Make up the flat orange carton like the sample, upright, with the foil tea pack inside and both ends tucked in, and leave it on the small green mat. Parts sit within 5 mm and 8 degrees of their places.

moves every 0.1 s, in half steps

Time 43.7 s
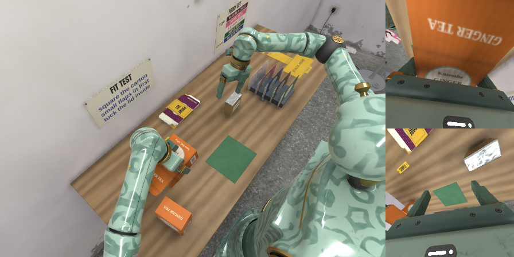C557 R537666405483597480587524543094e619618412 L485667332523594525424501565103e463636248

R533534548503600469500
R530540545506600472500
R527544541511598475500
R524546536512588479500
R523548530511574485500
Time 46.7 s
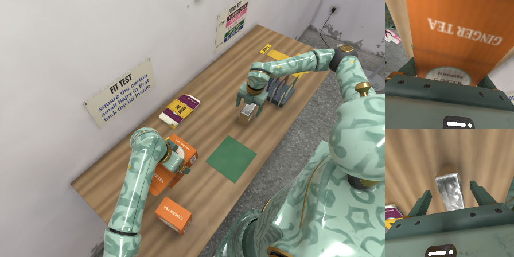C557 R562694406500600500581500442088e634627410 L485667332523594525424501565103e464636248

R500498500500500500479
hold
hold
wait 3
R502500498500500500497
hold
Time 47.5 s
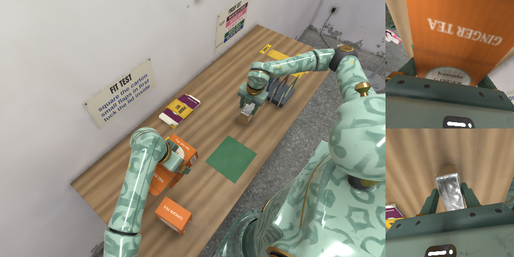C557 R562694406500600500581500442049e633627410 L485667332523594525424501565103e464636248

R500498500500500500497
R500498500
R500498500500500500497
hold
R500500498500500500497
hold
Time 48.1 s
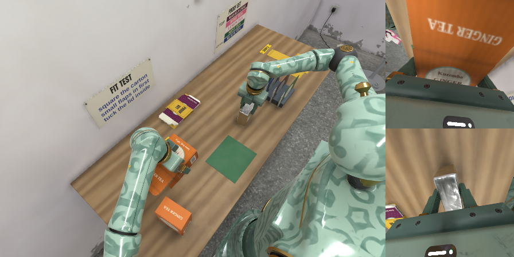C557 R562694406500600500581500441043e633627410 L485667332523594525424501565103e464636248

hold
R502500500
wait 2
R502488500 L500498498495484497500
R503472497 L499498496492466492500
R505454495 L496498493486446485500
R505440493 L496498491484430481500
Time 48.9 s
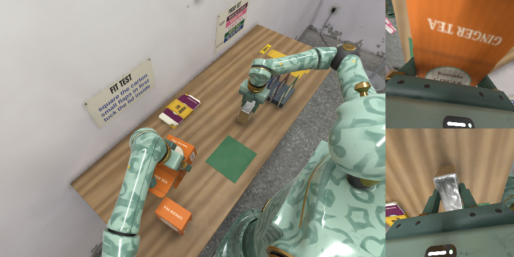C557 R562688405500600500581500441043e635625410 L485667331523594525411509545103e463633247

R505436493500496500500 L494496491481424480500e497484486
R507436492498488502500 L494496491481422478500
R502434491493462508500 L496496491481420478500
R497434486488434513500 L496498491481420478500
R492436481488414519500 L494498491481422478500
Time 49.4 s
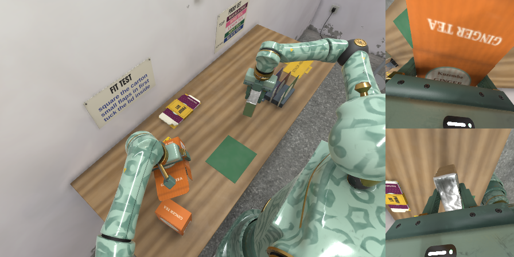C557 R563671403495600495594503466043e638620409 L483666329523594526409530472103e462628244

R485438479489406525500 L494498491481422478500
R478442474492404530500 L494496489481422480500
R471446470495404534500 L496496491481422480500
R464450467500404537500 L496498491481420478500
R457456464503404540500e484488503 L494498491481420478500
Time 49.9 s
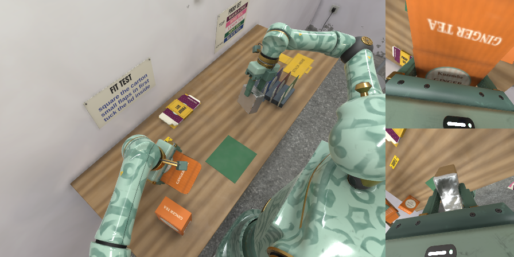C557 R556656396480595478582529549043e639617409 L482666326523594526460534415103e462622240

R453462463503406542500 L494496491481420478500
R451466462506408546500 L494496491481420478500
R450472460509412551500 L494498489479420478500
R448476460512414555500 L494498489479422478500
R446478461516416556500 L496496491481422480500
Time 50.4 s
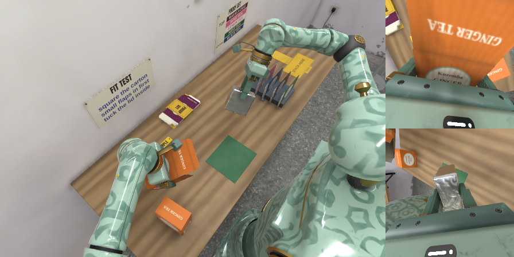C557 R544648386468587462510543590043e632617410 L480665324523594526528519406103e462616237

R446478461517418558500 L496496493481424480500
R448478458519422561500 L496498493486438483500
R448480460522424565500 L497500495489458488500
R448482458525428568500 L499498496495478495500
R448484458526430570500e472518502
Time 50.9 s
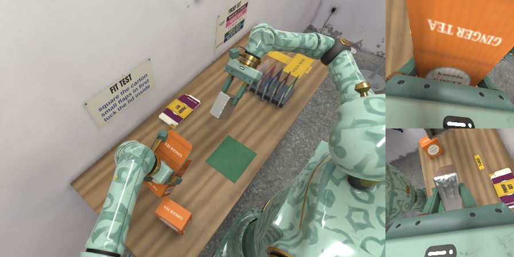C557 R528642374455572447425502566043e623621412 L479665323522594527576500435103e463613235

R448486458528434574500
R449488456531438575500
R449494454533442577500 L500500500500500500500
R451496453534444581500
R453500453536448582500
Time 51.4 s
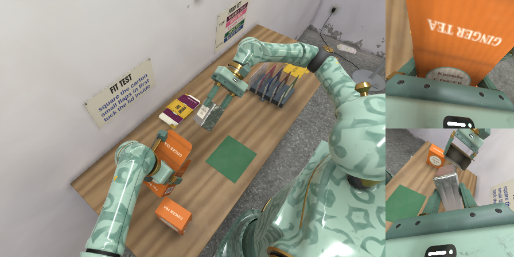C557 R514640362445553435426434509043e614630411 L479665323522594527576500435103e463613235

R455506454538454580500
R457510454531464569500
R460512456524474556500
R470512464515486532500
R480510474505496511500
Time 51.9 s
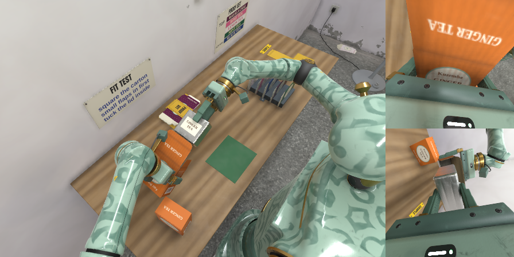C557 R504642351440538429473408473043e604640408 L479665323522594527576501435103e463613235

R493504487500500502500
R499500496
hold
hold
hold
B498496500
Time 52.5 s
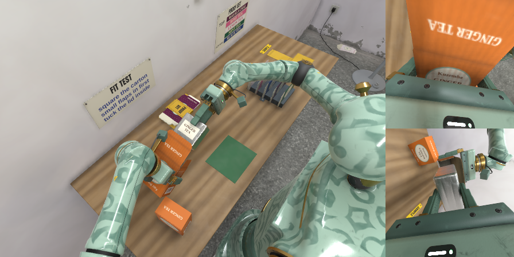C557 R502643349440538429475407472043e602641408 L479665323522594527576501435103e463613235

B494489500
B490480500
B487473500
B484466500
B481461499
